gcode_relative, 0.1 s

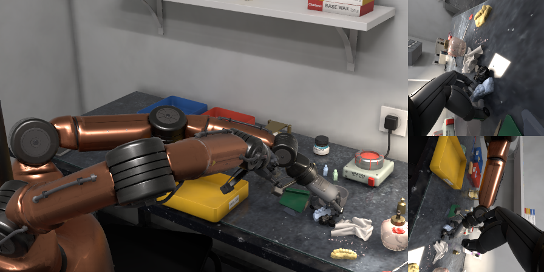R 579 3 191, 62 10 -78, -1 99 11, 23, tips 13 15 104, 12 64 106, 5 36 62, -8 34 55. L 753 123 1, 23 26 -94, -74 67 0, 16, tips 14 -18 91, 14 -57 92, 5 -37 62, -9 -34 56. Camera 254 -1210 881, 12 90 -42, 99 -14 -2

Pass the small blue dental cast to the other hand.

T1 G91 G1 X0.0 Y0.0 Z0.0 A0.0 B0.0 C0.0 S23.3
T2 G91 G1 X0.0 Y0.0 Z0.0 A0.0 B0.0 C0.0 S10.4
T2 M100 (thumb) 0.0 -1.3 0.0
T2 M100 (index) 0.2 1.3 0.1
